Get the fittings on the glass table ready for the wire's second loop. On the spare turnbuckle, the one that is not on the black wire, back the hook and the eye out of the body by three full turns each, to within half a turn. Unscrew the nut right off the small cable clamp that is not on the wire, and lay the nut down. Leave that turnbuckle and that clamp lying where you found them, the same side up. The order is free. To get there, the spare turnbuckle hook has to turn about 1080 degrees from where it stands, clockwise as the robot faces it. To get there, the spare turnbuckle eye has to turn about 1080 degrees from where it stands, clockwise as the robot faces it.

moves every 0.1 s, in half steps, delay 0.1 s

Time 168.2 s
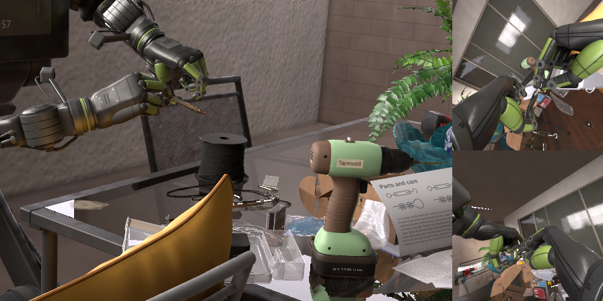C514 R476563588571520567558430459000t516546622i523553625m506548623r490543556l478542551e364590589 L488568599534594503430523567018t517476606i517431608m506457574r490460566l479461559e475559678

L501502497521504514500
L504502498510500506500
hold
hold
hold
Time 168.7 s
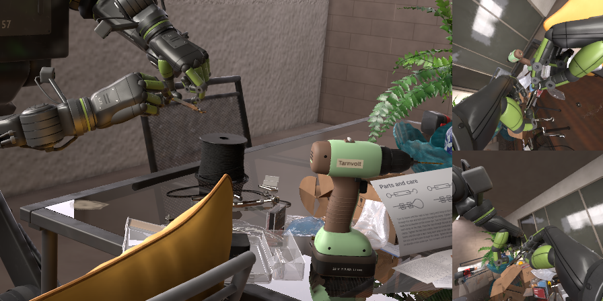C514 R476563588571520567558430459000t516546623i524553625m506548623r490543556l478542551e364590589 L487568599525596515429507570017t517476606i517431608m506457574r490460566l479461559e476555675

L504506498498500501500t501496500i501504499e508494507
L503508496499500503500e511490508
L503510496498498505500e507490505
L503512494498496508500t500501500e507492505
L503510494499498507500t500497498i500504498m500500498r500500498l500500499e507492505
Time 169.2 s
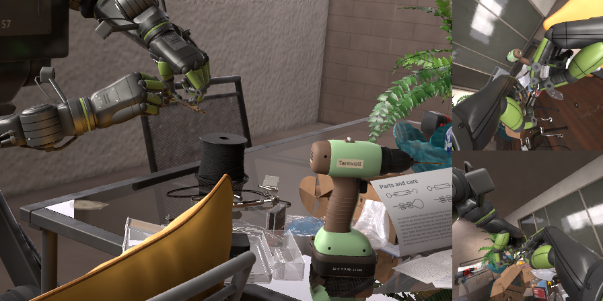C514 R476563588571520567558430459000t516546623i524553625m506548623r490543556l478542551e364590589 L487569598522597514428506569012t517472606i518435607m506457574r490460566l479461559e477553676

L503508496500498504500t500501500i500501500m500500501r499500500l500500501e507492505
Lt500496499i500505499m500500499r500500499l500500499
Lt500500501i500498501m500500501r500500501l500500501
hold
R504504498
